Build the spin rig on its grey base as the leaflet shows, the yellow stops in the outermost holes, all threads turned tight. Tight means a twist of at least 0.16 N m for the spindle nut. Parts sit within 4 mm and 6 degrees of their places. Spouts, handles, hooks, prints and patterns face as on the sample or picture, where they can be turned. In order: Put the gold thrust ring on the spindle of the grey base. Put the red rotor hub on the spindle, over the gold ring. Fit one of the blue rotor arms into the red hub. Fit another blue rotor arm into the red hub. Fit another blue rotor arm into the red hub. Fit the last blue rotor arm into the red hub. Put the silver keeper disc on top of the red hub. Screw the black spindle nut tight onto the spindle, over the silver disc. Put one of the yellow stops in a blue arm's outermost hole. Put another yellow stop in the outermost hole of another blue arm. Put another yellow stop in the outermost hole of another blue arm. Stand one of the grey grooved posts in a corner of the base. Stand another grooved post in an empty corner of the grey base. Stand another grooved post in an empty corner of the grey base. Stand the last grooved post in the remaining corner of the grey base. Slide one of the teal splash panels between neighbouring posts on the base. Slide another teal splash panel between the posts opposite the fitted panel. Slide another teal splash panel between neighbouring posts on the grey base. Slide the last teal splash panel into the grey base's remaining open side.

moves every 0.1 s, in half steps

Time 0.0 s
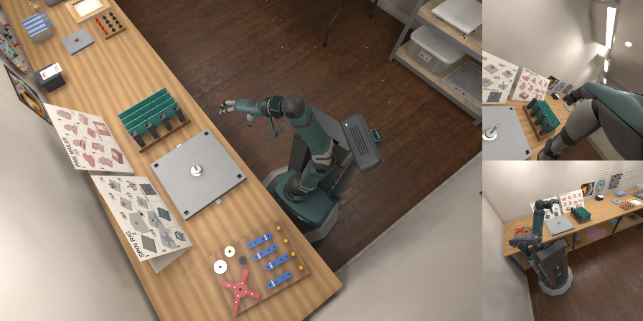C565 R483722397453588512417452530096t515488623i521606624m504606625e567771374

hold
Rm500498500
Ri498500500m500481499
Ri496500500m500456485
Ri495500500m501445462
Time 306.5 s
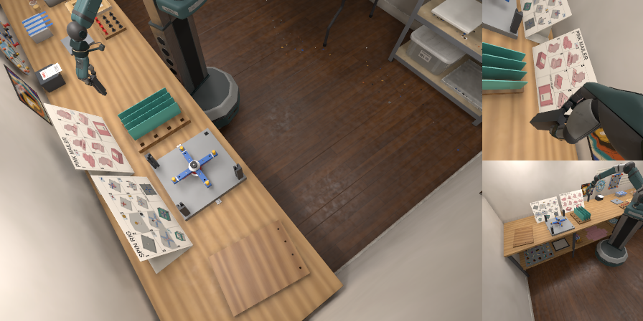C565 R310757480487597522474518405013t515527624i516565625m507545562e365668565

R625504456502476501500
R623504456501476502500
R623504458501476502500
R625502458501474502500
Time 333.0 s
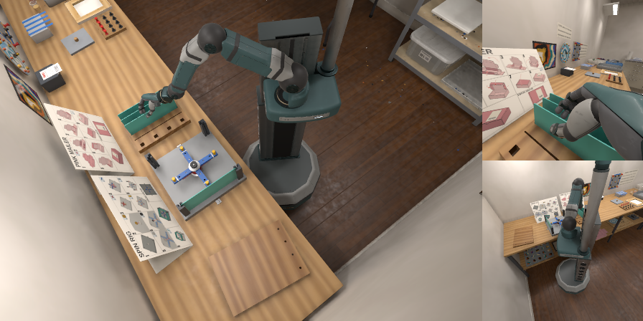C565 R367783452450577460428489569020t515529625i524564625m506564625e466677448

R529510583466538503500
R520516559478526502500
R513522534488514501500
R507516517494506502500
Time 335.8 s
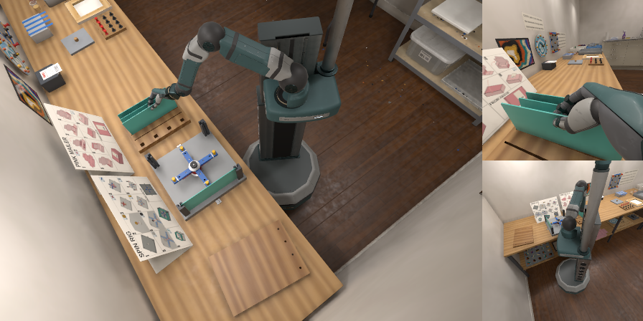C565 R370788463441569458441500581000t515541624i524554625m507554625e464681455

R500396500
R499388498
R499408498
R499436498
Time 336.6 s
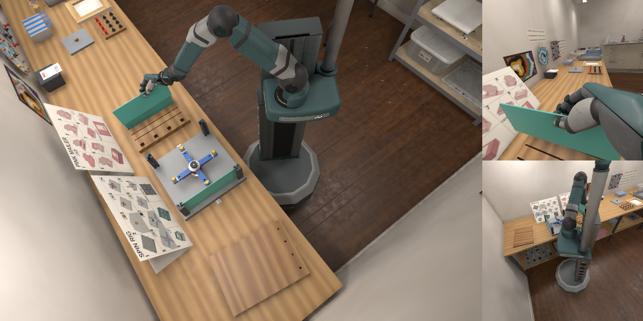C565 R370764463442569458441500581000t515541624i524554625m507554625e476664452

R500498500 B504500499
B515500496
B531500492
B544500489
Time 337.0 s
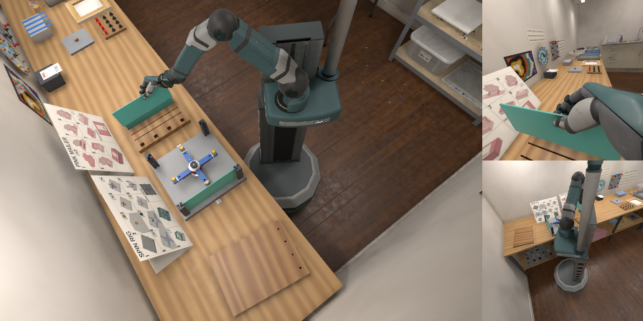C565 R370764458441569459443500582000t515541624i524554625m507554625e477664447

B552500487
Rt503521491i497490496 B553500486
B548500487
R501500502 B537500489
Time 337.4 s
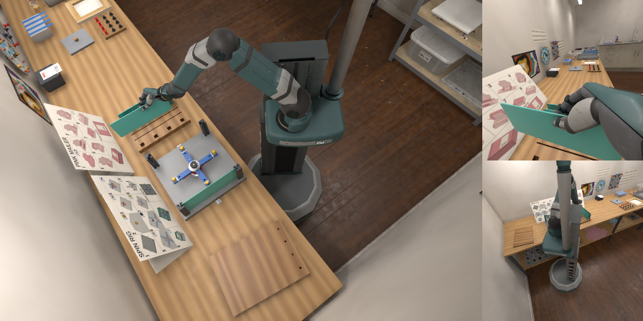C565 R371764443439569461446500584000t516541624i524554625m507554625e477664427

B523500493
hold
hold
hold
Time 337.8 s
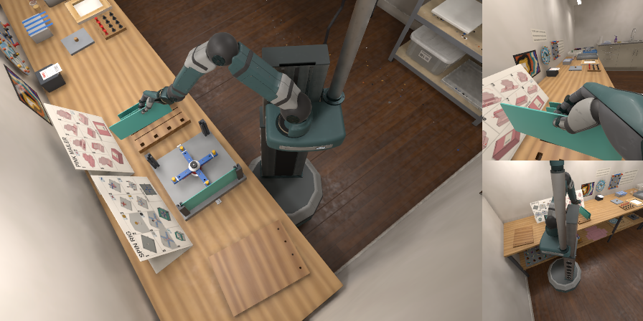C565 R372764440439569462447500585000t516541624i524554625m507554625e477664422

hold
hold
R517496493 B500500500
R537494484498500501500
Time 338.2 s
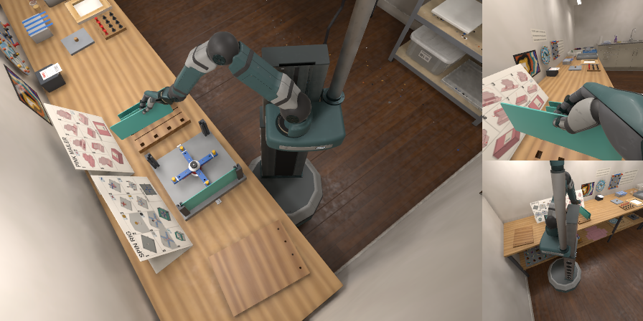C565 R374764439439569462447500585000t516541624i524554625m507554625e478663422

R561488467
R583486455497498503500
R594484450
R597484447496496501500
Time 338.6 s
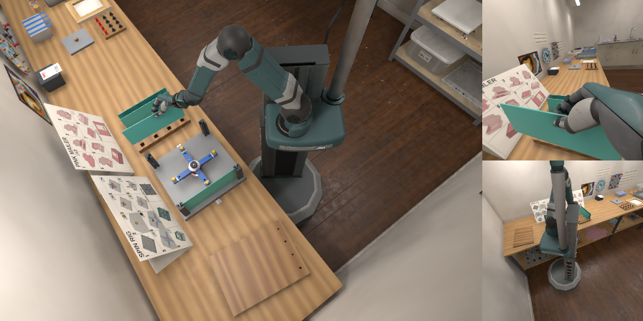C565 R390761431438567460446501584000t516541624i524554625m507554625e487655418

R596484447
R588486451496496501500
R566498461
R539508475
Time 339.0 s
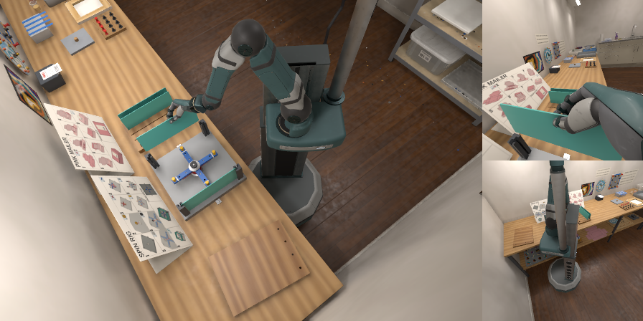C565 R409759421438566457444502583000t516541624i524554625m507554625e498648414

R517508485499498498500
hold
hold
hold
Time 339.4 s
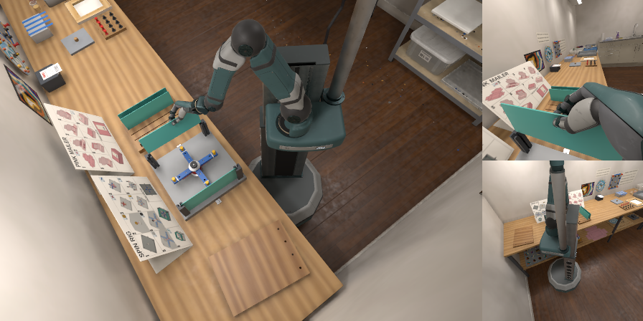C565 R410760420439566456444503582000t516541624i524554625m507554625e498647414

hold
hold
R500502500501498502500
R498504499503498503500
R498506499503498503500
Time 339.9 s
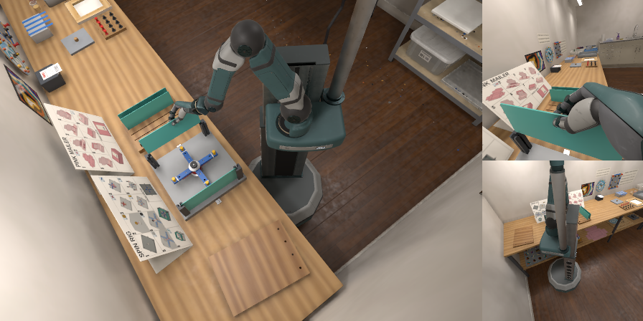C565 R410760420439566456443501582000t516541624i524554625m507554625e497648414

R500506500
R502512499
R500518500
R500520500
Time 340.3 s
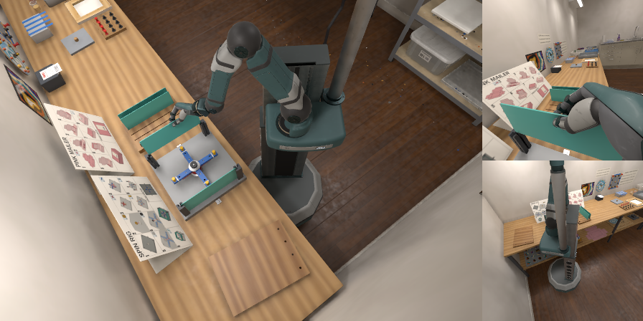C565 R410763420438566457443500582000t516541624i524554625m507554625e494650415

R500524500
R500530500501500502500
R499538498499500504500
R499546496500500506500
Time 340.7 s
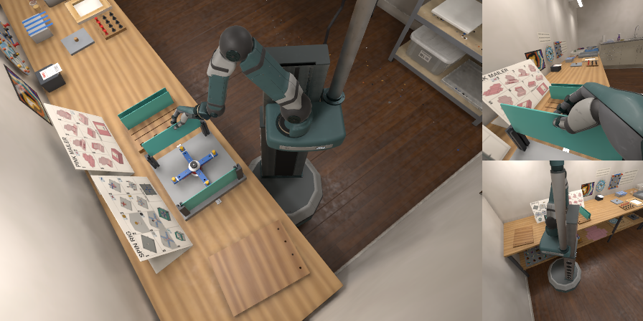C565 R410770420438565457443499582000t516541624i524554625m507554625e487654416

R501552498
R501556498501500504500
R500560500501500502500
R500560500
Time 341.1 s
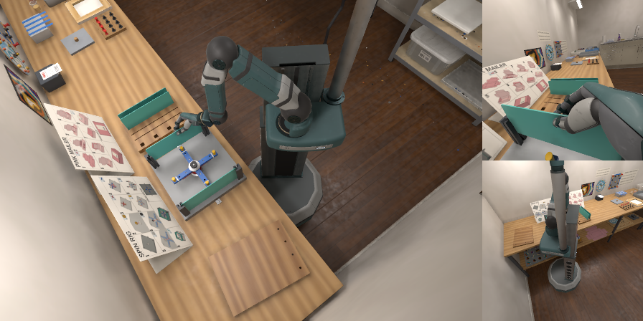C565 R410782419436564457442498582000t516541624i524554625m507554625e476665418

R500554500
R502538499
R500522500
R500510500
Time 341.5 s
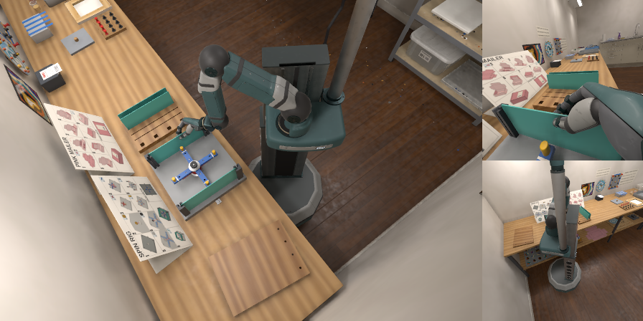C565 R410791419436563457442498582000t516541624i524554625m507554625e469673419

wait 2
Rt503516494i498492497m498492496
R500502500t501505498i499497499m499497499
R500500500t500499500i500501500m500501500
R500496500t500497500i500503500m501503500
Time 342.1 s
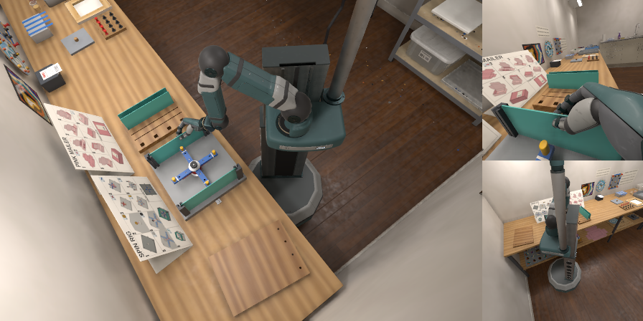C565 R410791419436564457442498582001t516539625i524555626m507555625e469673419

R500490500t500496500i500505500m501505500
R500480500t500489500i500511500m500511500
R500470500t499491500i500508500m500508500
R499464498i500504500m499504500
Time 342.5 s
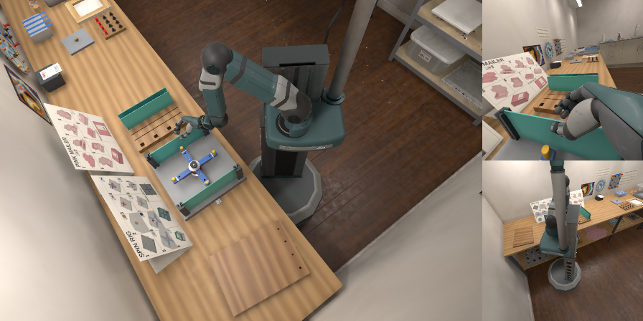C565 R410786420436564457443498582020t515530625i524565626m507564625e472669418

R499464498
R500470500
R502482499
hold
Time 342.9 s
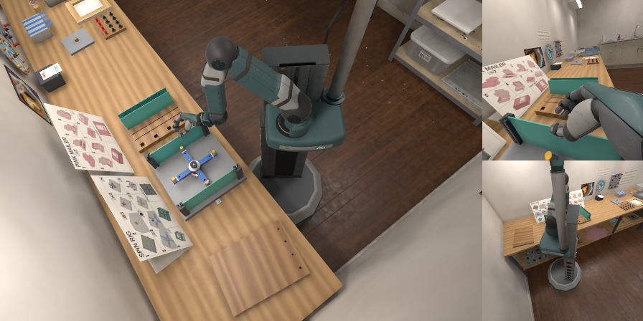C565 R410781419436563457442498582020t515529625i524564626m507564625e477664417

hold
hold
R484494510501500498500
R467488523503502495500
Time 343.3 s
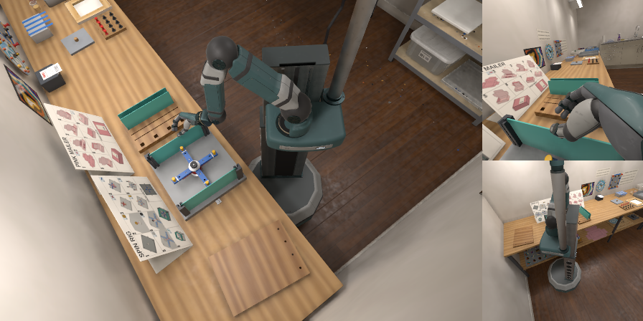C565 R409780420436564457443498582020t515529625i524564626m507564625e477663418

R441490543506502492500
R417494560508502490500
R401498570509502487500
R398498575509502487500
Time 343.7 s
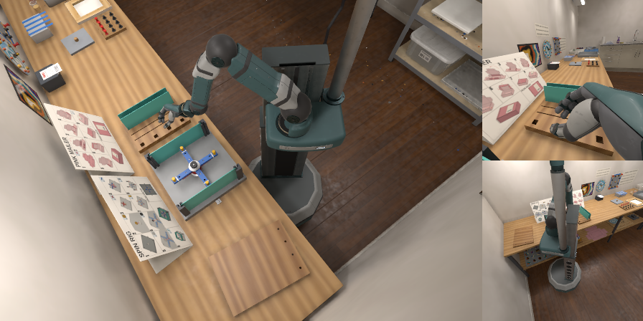C565 R389779433442572462444498583020t515529625i524564626m506564625e477665421

R399498577508500485500
R399496579508500485500
R397496580509498487500
R397498580509498487500
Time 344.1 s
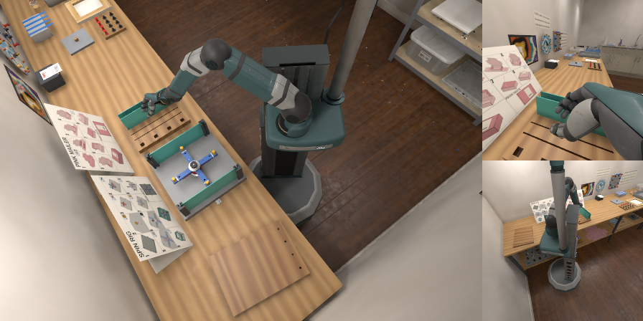C565 R367779449450580466443499582020t515529625i524564626m506564625e471674427

R402506574507498488500
R413516569507498488500
R444532546504498493500
R477542523
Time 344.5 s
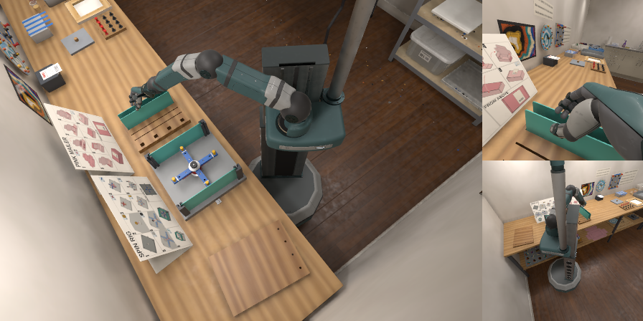C565 R352783460457585468441501581020t515529625i524564626m506564625e463690432

R496528507
R501510504
hold
hold
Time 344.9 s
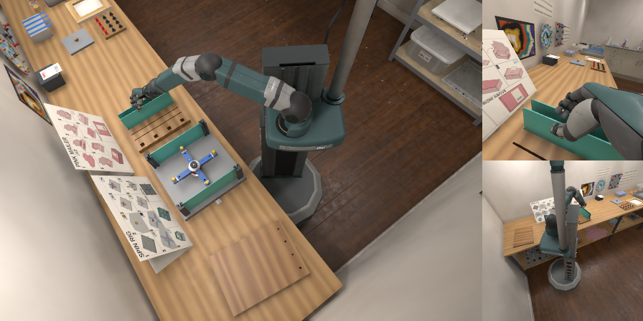C565 R351786461457584469441500581020t515529625i524564626m506564625e462693433

R497514505502500499500
R492528508
R494536508
R499536502
